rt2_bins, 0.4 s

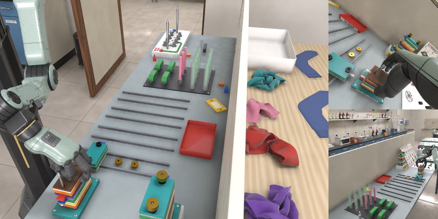R 139 -534 115, 1 -1 -100, 86 -51 2, 66, tips 20 14 149, 31 98 150, 8 98 150, -13 49 79. Base. Camera 263 -1124 731, 21 78 -59, 96 -27 -1

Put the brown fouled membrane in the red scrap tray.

0 128 128 128 128 128 128 136 128 133 128 128 123 128 128 122 128 128 128 128 128 128 128
